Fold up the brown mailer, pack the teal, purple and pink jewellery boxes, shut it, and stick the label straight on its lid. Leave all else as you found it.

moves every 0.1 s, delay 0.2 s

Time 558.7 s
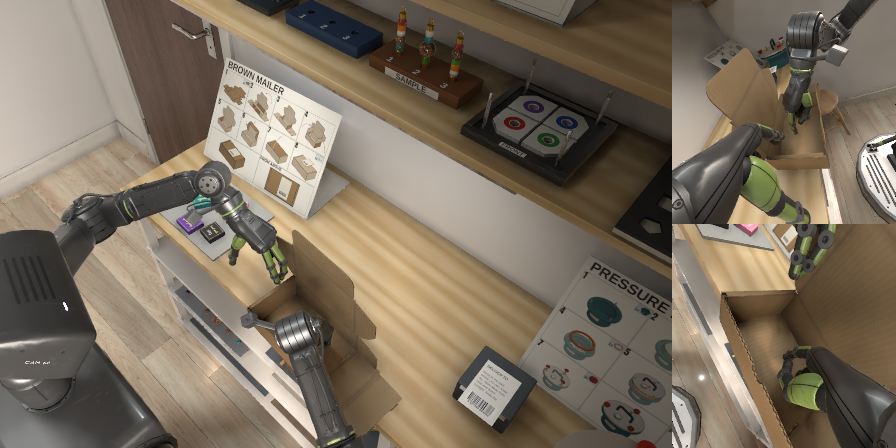C548 R485761387494598482528519594000t532578594i529611621m505540564r490537559l478537555e508735306 L456735425494598480408502539096t516512623i524394624m506394625r490460566l479461560e368712439

L487496516493489503500t500496501i500504501m500505500
L485496519492488504500t500494502i500502501m500501501
L488497518492487504500t500488502i500504501m500504500r500500498l500500499
L493496516491487503500t499497500i500503500m501500500r500499500l501500500
L497496514490487502500t500493501i500504501m500504500r500500499l500500499
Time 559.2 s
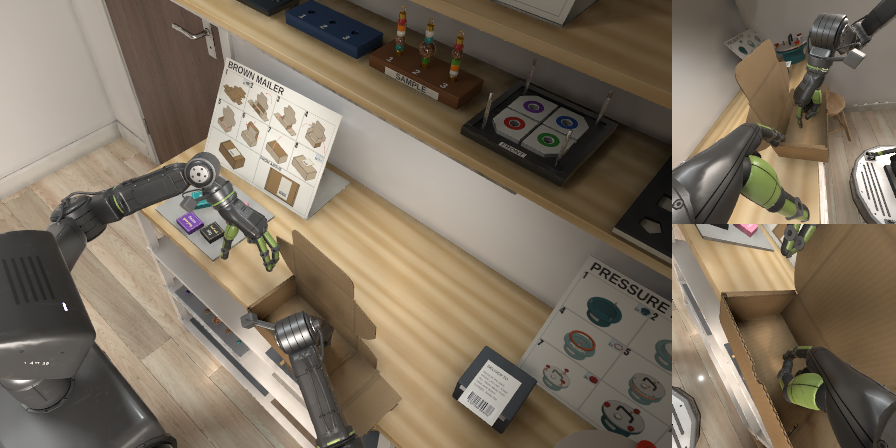C548 R485761387494598483528518594000t532578594i529610621m505540564r490537559l478537555e508735305 L450734433494594467402501521091t516505625i524399626m506398626r490460566l479461560e361711439

R500510493 L499495513490487501500t500503499i500500499m500502500r500500501l500500501
Ri498485504 L499496512491487501500t500498499i500503499m500505500e493497500
L499496512491487501500m500504500e492496500
L499495512490487501500t500497500i500504500m500505500
L499496512490487501500t500496500i500506500m500505500
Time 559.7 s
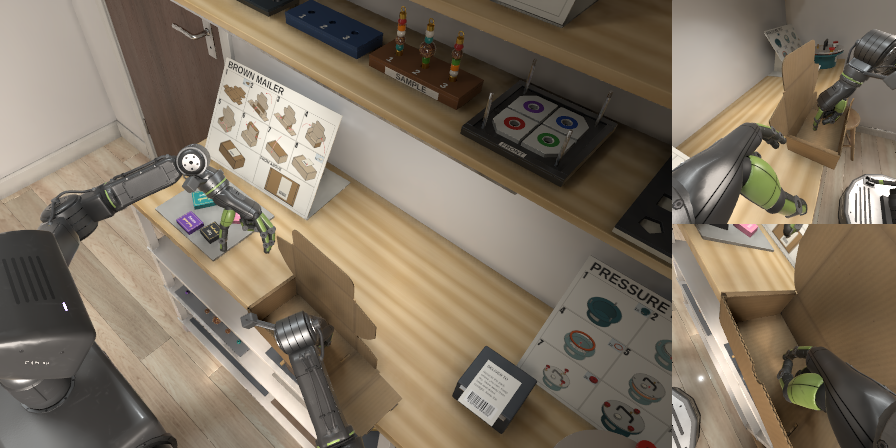C548 R485761387494598483528518594000t532578594i529610621m505540564r490537559l478537555e508735305 L449731440502586449400500496081t515500624i523404625m506404625r490460566l478461560e357710438

L499496512491487501500t500495500i500506500m500505500
L499496513490487501500i500505500m500505500
L502496512490487500500t500496500i500506500m500505500
L509498512491487496500t500496500m500505500
L516499512492487493500t500496500i500505500m500505500
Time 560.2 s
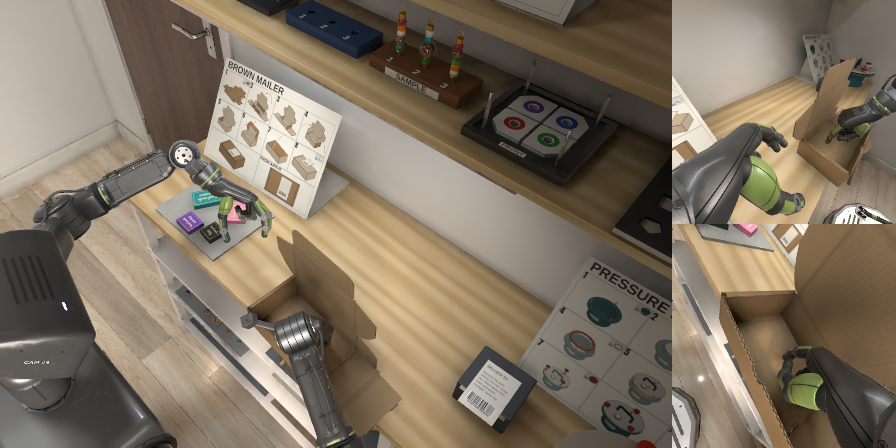C548 R485761387494598483528518594000t532578594i529610621m505540564r490537559l478537555e508735305 L449729447516575436404496472068t515494624i523412625m506411625r490460566l478461560e354710437

L520500511492487491500t500496500i500503500m500505500
L522501511492487490500t500496500i500505500m500505500
L522502511493487490500t500496500m500504500
L523502509493487491500t500496500i500504500m500504500
L523502507493488492500t499500500i500501500m500501500
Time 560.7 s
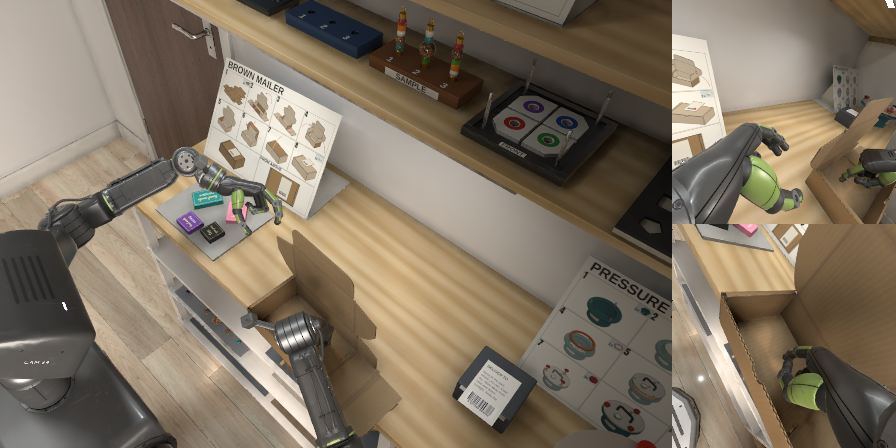C548 R485761387494598483528518594000t532578594i529610621m505540564r490537559l478537555e508735305 L462729455546558433415506447053t515488624i523420625m506419626r490460566l478461560e356716435

L526503501495491493500t500491499i500505500m500505499r500500499l500500498
Ri498484504 L531505489498495496500t500498500i500501500m500502500r499500500l500500499
L530506480t501488499i500506500m500507499r500500498l501500498e515504500
L519504476t500502500i500499500m500499500r500500501l501500501
L507501478r500500501
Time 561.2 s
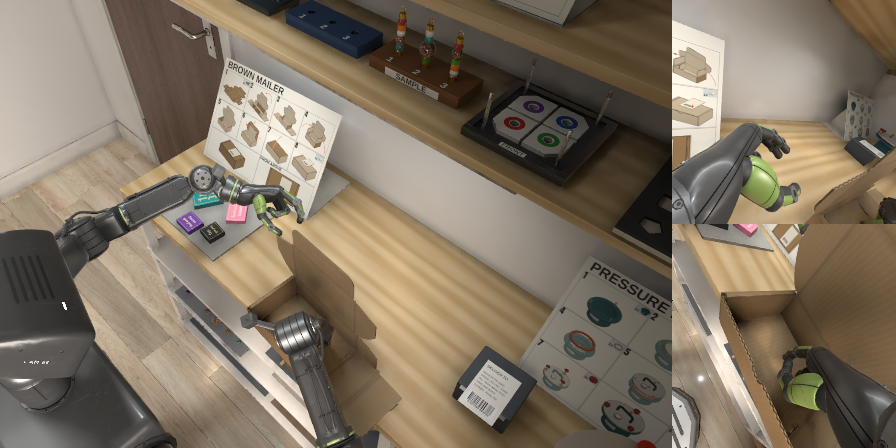C548 R485761387494598483528518594000t532578594i529610621m505540564r490537559l478537555e508735305 L477732451557550435422509438039t516479624i523425625m506425625r490460565l479461559e363722434

L500500488r500500501l500500501
L500499496
hold
hold
L500499499
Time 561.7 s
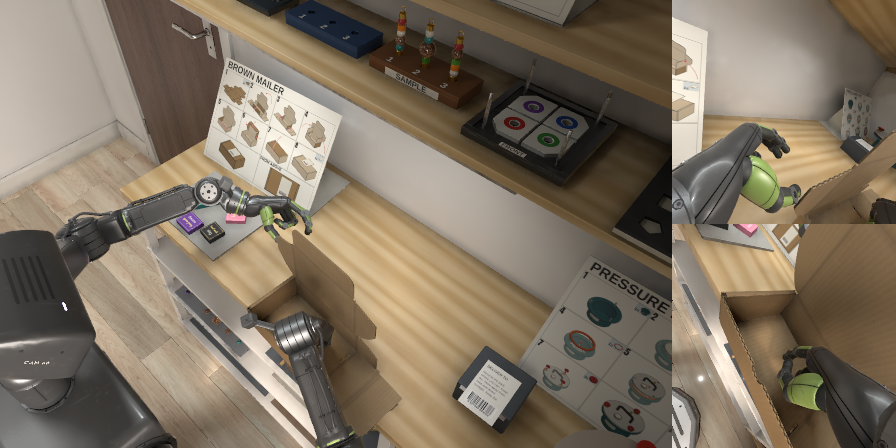C548 R485761387494598483528518594000t532578594i529610621m505540564r490537559l478537555e508735305 L477732447557550435422509438047t515484624i523422625m506422625r490460566l479461560e362722433

hold
L499499498
L499498498
hold
hold
hold
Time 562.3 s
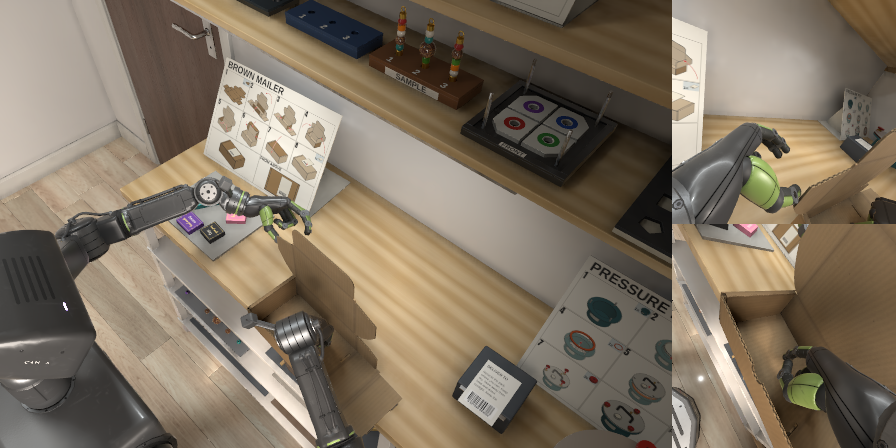C548 R485761387494598483528518594000t532578594i529610621m505540564r490537559l478537555e508735305 L477732447557550435422509438047t515484624i523422625m506422625r490460566l479461560e362722433

L494499493
L487500487
L485501484
L487500483
L491501481
L494502479t501504501
